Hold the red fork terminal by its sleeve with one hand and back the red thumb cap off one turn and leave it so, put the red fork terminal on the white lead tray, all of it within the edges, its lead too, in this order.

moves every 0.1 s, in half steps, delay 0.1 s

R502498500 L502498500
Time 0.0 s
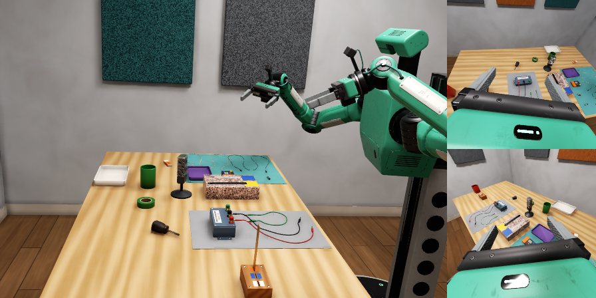C516 R536579702446533422416488553110e622616793 L561550552411545508513508599110e668567489

B503502503
B510508512
B520516524
B529523536
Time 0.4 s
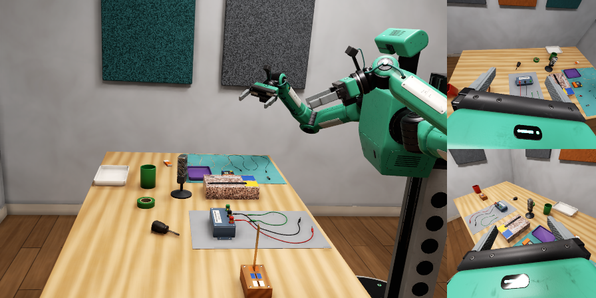C516 R532578697448533421415488551110e618616791 L562549549411545505510509599110e669567488

B537530546
B544536554
B548540560
B551543565
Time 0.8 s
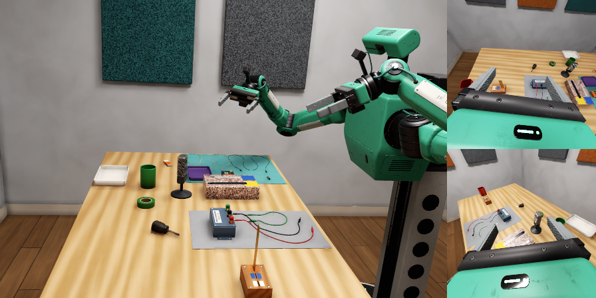C516 R507579656462533414408488537110e575616761 L560550515411545491494508599110e677567472

B551543565
B550542563
B546539557
B541534551
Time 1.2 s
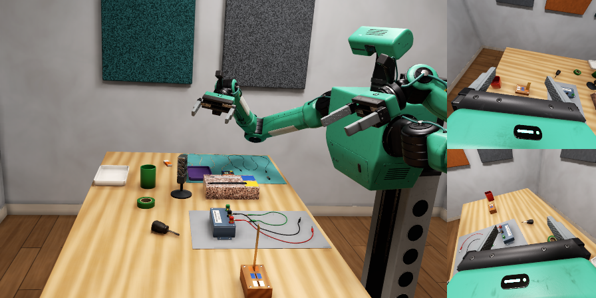C516 R490579612476533409403488521110e545616733 L565550481414545477478508597110e686567460

B533527542
B525520532
B516512519
hold
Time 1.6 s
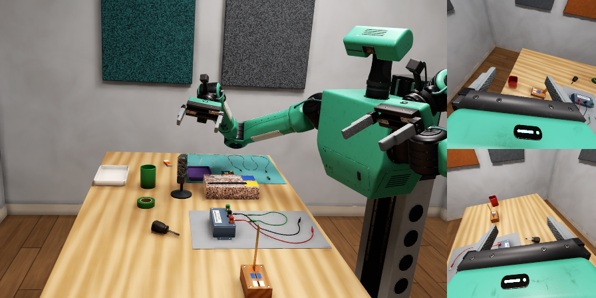C516 R483579580486533407401488510110e521616703 L572550458417545468468508594110e696567450

hold
hold
hold
hold
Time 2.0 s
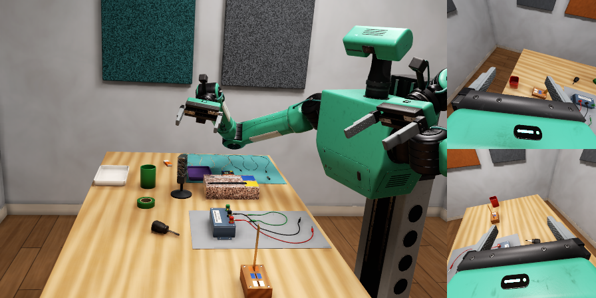C516 R482579580487533406401488510110e518616700 L572550458417545467467508594110e696567449

hold
hold
hold
E496501
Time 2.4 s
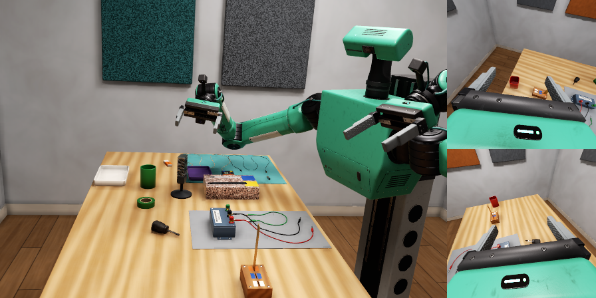C516 R482579579487533407401488510110e518616700 L572550458417545467467508594110e696567449

E476504
E445510
E411515
E387519
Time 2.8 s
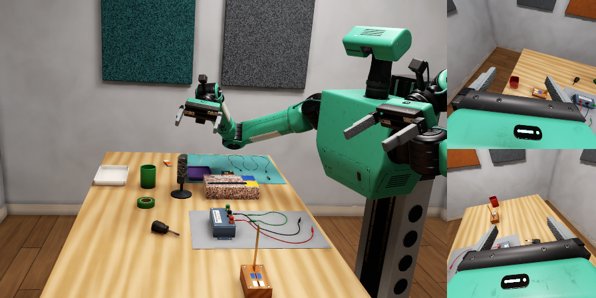C516 R482579580487533407401488510110e518616700 L572550458417545467467508594110e696567449

E381520
E395518
E428513
hold
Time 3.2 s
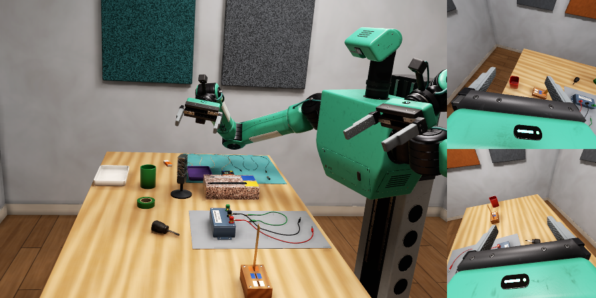C516 R482579580487533407401488510110e519616700 L572550458417545467467508594110e696567449

hold
hold
hold
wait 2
R502502502502502500500 L498502506500500498500
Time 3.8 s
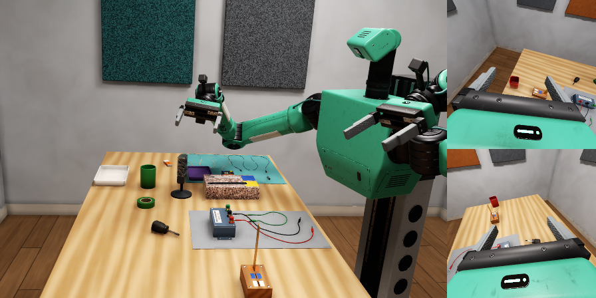C516 R482579580487533407401488510110e519616700 L572550458417545467467508594110e696567449

R500508502506506498497 L494508510500502496496
R500518504512512494500 L486518518500504492500
R500526506518518494497 L478526526498504488496
R500532508522522492500 L470534536498506484500
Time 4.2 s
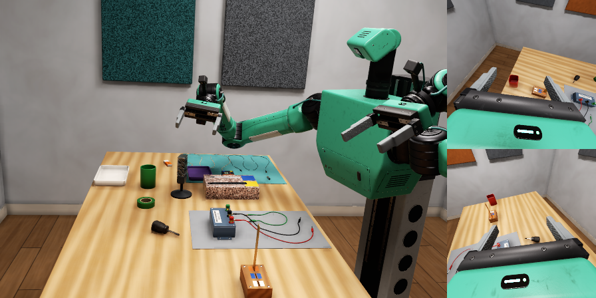C516 R482581580484537409401490513107e518615700 L570552459418548468469509595106e692568447

R500538508524524490497 L462542542498508480495
R504540508526526490500 L458548548498508478500
R506540510526526488497 L458550552498510476495
R512538512526528488500 L460548554498510476500
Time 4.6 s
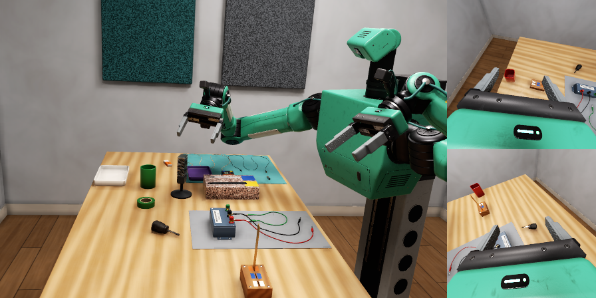C516 R482589581472553420404492528101e516611700 L563561467424558472475514596097e671576439

R516536516524528486497 L460548554498512476495
R522534516522528486500 L460548554498512476500
R526532516522528486497 L460546554498512474495
R530530516522528484500 L460546556496514474500e404504503
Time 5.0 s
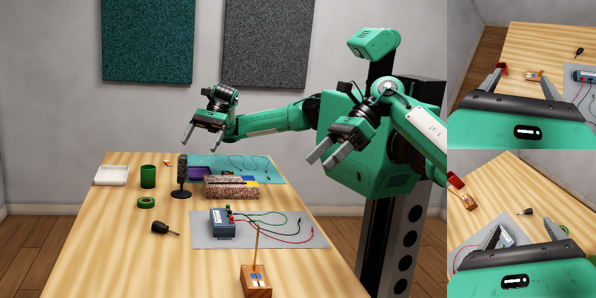C516 R485597583464569437411495546095e513608696 L554571478433571477486519597087e646582436

R534530516520528484496 L460546558496516476495e418488508
R540530512518528484500 L464546558498516476500e424484512
R546530510516530484496 L464544558498516476494e428480512
R552528506516530484500e478484464 L464544558498518476500e426480514
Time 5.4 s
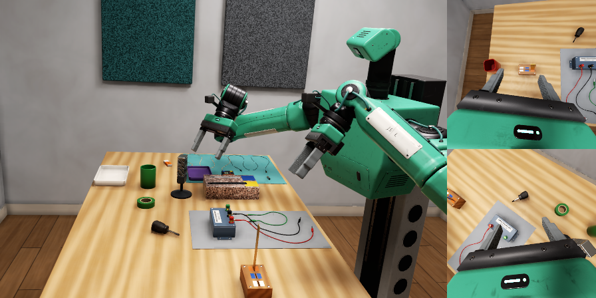C516 R491604586461581456422497563088e509607690 L545582490445581481500523597077e628581437

R554528504514532484495e476462472 L464540558498518478494e432478518
R558528500512532484500e474454472 L464540558498520478500e432478522
R564530496510532484494e474458462 L464540558498520480494e434476524
R568532488508534486500e474462448 L464540560498520480500e430484528
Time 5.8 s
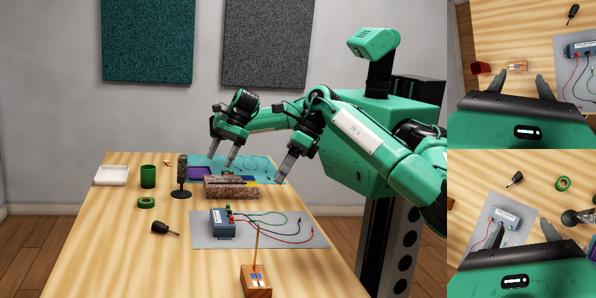C516 R502610587463589473438498579079e504601683 L536591502457589486517523596065e613576441

R572534480506536488493e474464436 L464538560498520480495
R572538470502536494500e472458430 L466540562498522480500
R566542462500536502493e472456418 L466540562498524482494e432502538
R556540456496532510500e479456406 L468538562500524482500e436498540
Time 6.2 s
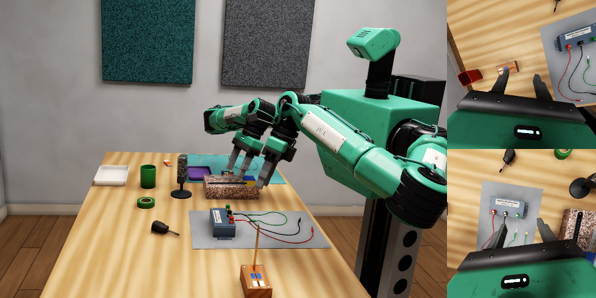C516 R516618583465592486460499592066e499593671 L528599514470595490534521592054e598574448

R546540452494528516494e485456398 L468538564500522482494
R532536454492524522500e491454400 L470540566500522482500
R518530456494518528495e499452396 L472540566500524484494
R508522458494512534500e503450400 L474540568502524484500
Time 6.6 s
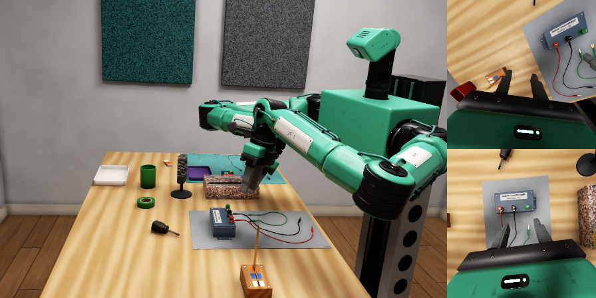C516 R526628572450586492482499598048e495581645 L520609529483598494554514583036e581576460

R502514462494508536496e509454404 L478540566502522486494
R498508466494506536500e515454410 L480542568502522486500
R496502466494504536496e516452416 L482540568504522486496
R496502470494502536500e524452414 L488542566504518488500
